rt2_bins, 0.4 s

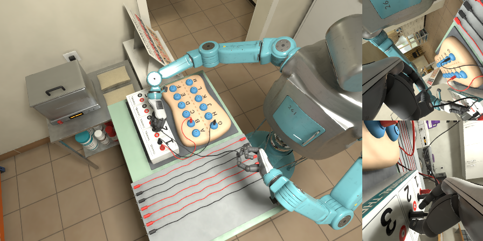R 647 -360 964, 58 16 -80, 0 98 20, 16, tips 16 26 124, 15 68 125, 6 44 73. L 469 -20 1104, 54 -76 -36, 83 55 6, 2, tips 18 -34 107, 19 -55 108, 7 -45 63. Base. Camera 757 87 1896, -22 -39 -89, -83 56 -3

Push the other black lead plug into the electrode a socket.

0 127 127 133 128 128 128 216 127 129 128 128 127 128 128 128 129 128 128 128 128 128 128 255 127 128 127 128 128 128 128 128 128 128 128 128
